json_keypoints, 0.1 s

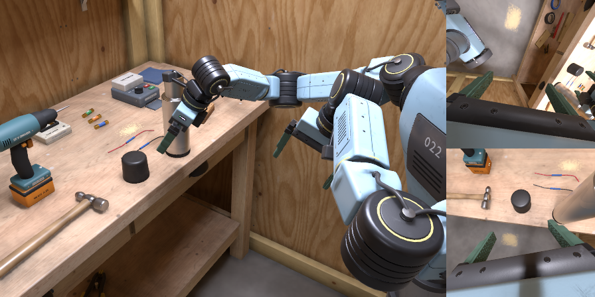R 555 -375 158, 47 -23 -86, -43 -90 1, 109. L 305 -110 215, 23 -29 -93, 73 -58 36, 109. Camera 617 541 728, -18 -81 -56, -98 21 1
{"right": {"points": [499.0, -347.4, 260.7, 582.5, -316.4, 157.7, 527.4, -432.8, 158.4]}, "left": {"points": [276.8, -75.9, 327.0, 352.2, -147.4, 238.7, 257.3, -73.0, 192.1]}}

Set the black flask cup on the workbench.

{"right": {"points": [481.6, -321.3, 260.8, 565.0, -290.2, 157.7, 509.8, -406.5, 158.4]}, "left": {"points": [276.6, -75.7, 326.8, 352.0, -147.2, 238.5, 257.1, -72.8, 191.9]}}
